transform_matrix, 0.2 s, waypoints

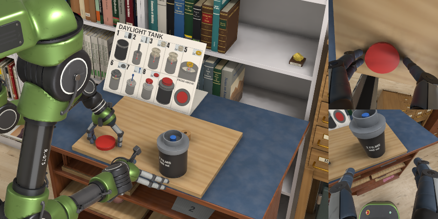R 415 -107 126, 79 3 -61, 4 -100 0, 126, tips 0 -75 145, 12 74 146, -12 74 147. L 467 206 36, 0 1 -100, 55 -84 -1, 90, tips 0 54 146, 12 -53 147, -12 -53 147. Camera -373 -1104 1313, 53 61 -59, 75 -66 -1
right matrix: 0.613 0.044 0.789 0.415 0.028 -0.999 0.034 -0.107 0.790 0.001 -0.614 0.126; gripper: 0.126; thumb: 0.000 -0.075 0.145; index: 0.012 0.074 0.146; middle: -0.012 0.074 0.147
left matrix: 0.838 0.545 -0.001 0.467 0.545 -0.838 0.008 0.206 0.004 -0.007 -1.000 0.036; gripper: 0.090; thumb: 0.000 0.054 0.146; index: 0.012 -0.053 0.147; middle: -0.012 -0.053 0.147

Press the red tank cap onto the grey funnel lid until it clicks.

right matrix: 0.610 0.046 0.791 0.415 0.029 -0.999 0.036 -0.107 0.792 0.001 -0.611 0.126; index: 0.012 0.074 0.147
left matrix: 0.843 0.538 -0.006 0.467 0.538 -0.843 0.008 0.206 0.000 -0.010 -1.000 0.036; gripper: 0.081; thumb: 0.000 0.050 0.146; index: 0.012 -0.048 0.147; middle: -0.012 -0.048 0.147
